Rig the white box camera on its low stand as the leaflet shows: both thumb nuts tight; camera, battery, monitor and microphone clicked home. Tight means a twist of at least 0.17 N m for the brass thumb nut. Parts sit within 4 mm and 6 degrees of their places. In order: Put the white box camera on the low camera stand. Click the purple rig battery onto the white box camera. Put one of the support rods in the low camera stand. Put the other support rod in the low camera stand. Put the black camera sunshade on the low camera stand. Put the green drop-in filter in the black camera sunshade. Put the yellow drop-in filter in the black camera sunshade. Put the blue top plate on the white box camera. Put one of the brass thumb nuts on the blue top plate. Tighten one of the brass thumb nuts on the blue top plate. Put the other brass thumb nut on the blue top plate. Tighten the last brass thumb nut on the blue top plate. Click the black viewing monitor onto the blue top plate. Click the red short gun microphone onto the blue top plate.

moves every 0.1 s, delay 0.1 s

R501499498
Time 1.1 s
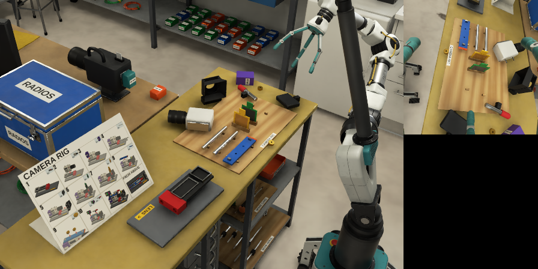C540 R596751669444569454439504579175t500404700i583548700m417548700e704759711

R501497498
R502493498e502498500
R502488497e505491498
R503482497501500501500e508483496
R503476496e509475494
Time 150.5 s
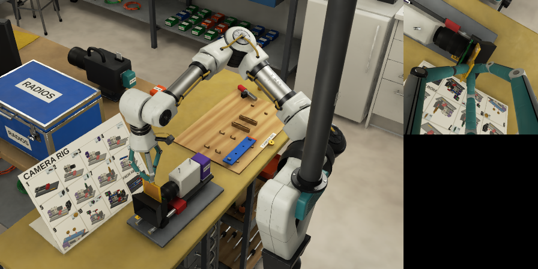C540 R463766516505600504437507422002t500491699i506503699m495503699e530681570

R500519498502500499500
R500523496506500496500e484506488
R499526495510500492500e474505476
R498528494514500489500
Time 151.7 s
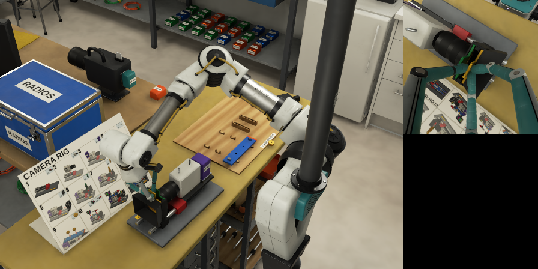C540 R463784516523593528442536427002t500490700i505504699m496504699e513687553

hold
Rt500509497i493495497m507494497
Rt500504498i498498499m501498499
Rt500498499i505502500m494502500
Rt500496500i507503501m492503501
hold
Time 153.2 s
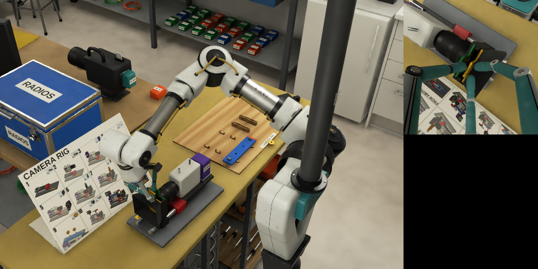C540 R463781515523593528442537427016t500485699i512507700m488507700e513686552

R497471496
R498469497500501502500
R498473506499502507500t500499500i502501500m498501500
R499480519497504514500
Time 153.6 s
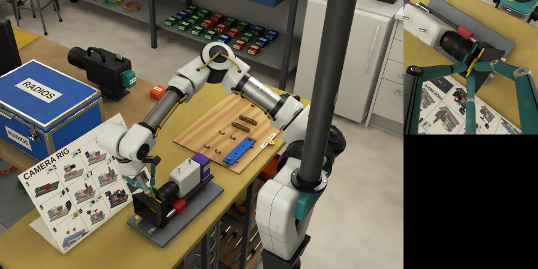C540 R462773515522593528441536427015t500486699i512507700m488507700e515681552

R500491536496506523500t500496500i503502500m497502500
R502502552495508532500t500497500e564492567
R505510563494509538500t500496500i503502500m497502500e579501577
R508515568493510541500
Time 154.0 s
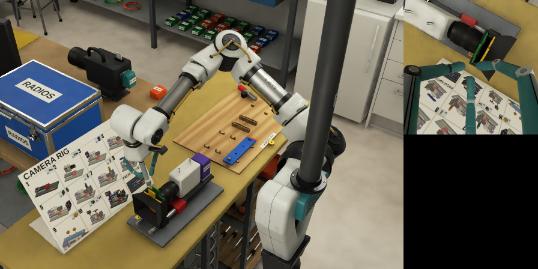C540 R460771526500597524430517431023t500482699i515509700m485509700e532678570

R514517566493511540500t500496500i504502500m496502500
R522518562494513536500t500497500
R530517557494516529500t500496500i504502500m496502500
R538516554495518522500t500496500i503502500m497502500e583544541
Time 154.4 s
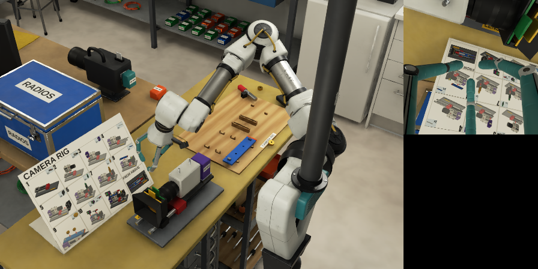C540 R462776548463591520422481441032t500478699i519511700m481511700e560688592

R542515552495521515500t500496500i504502500m496502500e576537529
R544514552496523509500t500496500i503502500m497502500e568532520
R544514552496523505500t500496500i504502500m496502500e564529514
R544514553496523502500t500496500i503502500m497502500e561528510
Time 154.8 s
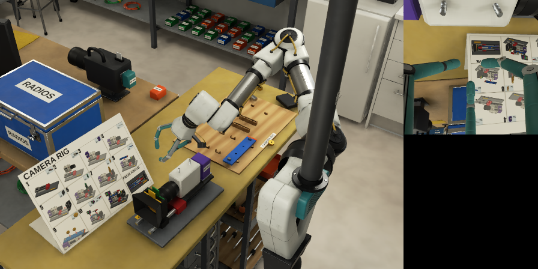C540 R474781566453585524415464461043t500472699i524514700m476514700e582699600

R545514554497523502500t500496500i504502500m496502500e561534507
R545514554497523502500t500497500m497502500e559536503
R545514554498523502500t500496500i504502500m496502500
R545514554497523501500m497502500
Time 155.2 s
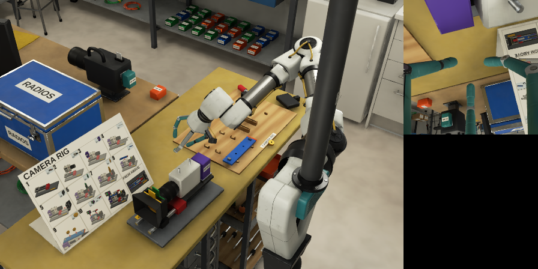C540 R488785583458585532409461484053t500467699i528516700m472516700e600709602

R546515553496523499500t500496500i504502500m496502500
R547516550494523497500t500496500i503502500m497502500
R550518543490523494500t500496500i504502500m496502500
R554521535486523491500t500497500i503502500m497502500
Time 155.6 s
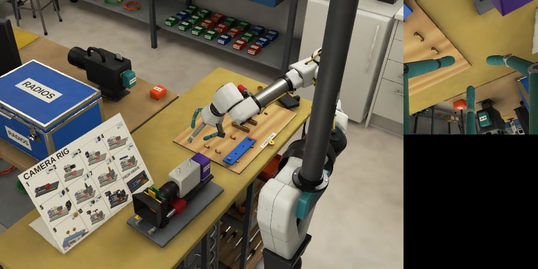C540 R503791601467587536408461509063t500462699i533519700m467519700e615715600

R558524527481522488500t500496500i504502500m497502500
R561527522478522487500
R561528518476522487500m498501500
R559528516476521488500i501501500
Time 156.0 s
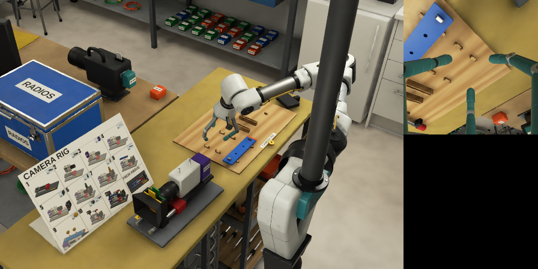C540 R522799610485596524410477537071t500458699i537521700m464521700e625719597

R550524513479517490500
R539518509483513492500
R526511505489508494500
R514505502
